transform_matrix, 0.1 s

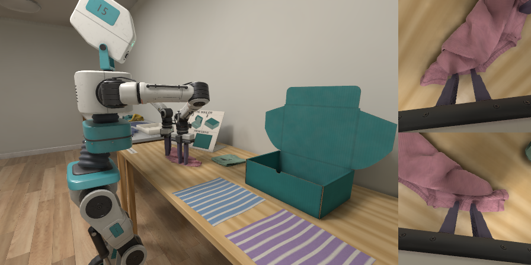R 408 -75 15, 0 0 -100, 43 -90 0, 30. L 408 130 15, 0 0 -100, -68 -73 0, 31. Base. Camera -98 -1043 405, 52 83 -20, 84 -54 0
right matrix: 0.904 0.428 -0.002 0.408 0.428 -0.904 -0.002 -0.075 -0.003 0.001 -1.000 0.015; gripper: 0.030
left matrix: 0.732 -0.681 -0.004 0.408 -0.681 -0.732 -0.003 0.130 -0.001 0.005 -1.000 0.015; gripper: 0.031
base: 0.000 0.000 0.000

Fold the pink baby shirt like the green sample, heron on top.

right matrix: 0.904 0.427 -0.002 0.409 0.427 -0.904 -0.004 -0.076 -0.003 0.003 -1.000 0.012
left matrix: 0.732 -0.681 -0.005 0.408 -0.681 -0.732 -0.003 0.131 -0.002 0.006 -1.000 0.012
